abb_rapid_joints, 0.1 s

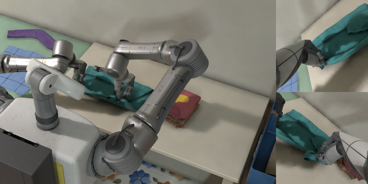R joints 108 37 -102 103 -102 62 -87, 549 8 869, -17 0 -99, 99 0 -17, 0, tips 17 38 133, 25 52 135, 3 48 134, -11 51 131. L joints 47 61 -50 131 52 -90 73, 558 226 837, -21 0 -98, -98 -1 21, 0, tips 17 -45 136, 26 -57 136, 9 -57 136, -11 -51 131. Torso joints 609. Base. Camera -679 -626 2219, 66 30 -69, 43 -90 2
T_ROB_R: MoveAbsJ [107.9,37.1,-102.0,103.2,-102.4,62.0,-86.5], vmax, fine, tool0;
T_ROB_R: g_MoveTo 0.0;
T_ROB_R: Set_thumb [16.6,37.9,133.3];
T_ROB_R: Set_index [25.3,51.5,134.9];
T_ROB_R: Set_middle [3.2,48.4,134.1];
T_ROB_R: Set_ring [-11.5,50.6,130.5];
T_ROB_L: MoveAbsJ [47.0,61.1,-50.3,131.3,51.6,-90.0,72.8], vmax, fine, tool0;
T_ROB_L: g_MoveTo 0.0;
T_ROB_L: Set_thumb [17.4,-44.5,135.8];
T_ROB_L: Set_index [25.6,-56.5,136.4];
T_ROB_L: Set_middle [8.6,-57.1,136.1];
T_ROB_L: Set_ring [-11.1,-51.4,131.1];
Set_torso [608.8];
Set_base [0.0,0.0,0.0];

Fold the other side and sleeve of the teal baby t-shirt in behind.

T_ROB_R: MoveAbsJ [107.4,37.5,-101.5,100.7,-99.6,61.9,-90.5], vmax, fine, tool0;
T_ROB_R: Set_thumb [20.5,70.2,117.9];
T_ROB_R: Set_index [18.9,31.9,125.0];
T_ROB_R: Set_middle [5.4,41.0,129.4];
T_ROB_R: Set_ring [-11.3,51.7,130.9];
T_ROB_L: Set_thumb [23.1,-86.5,114.0];
T_ROB_L: Set_index [19.9,-33.1,125.0];
T_ROB_L: Set_middle [5.8,-43.4,128.8];
T_ROB_L: Set_ring [-11.1,-51.6,130.8];
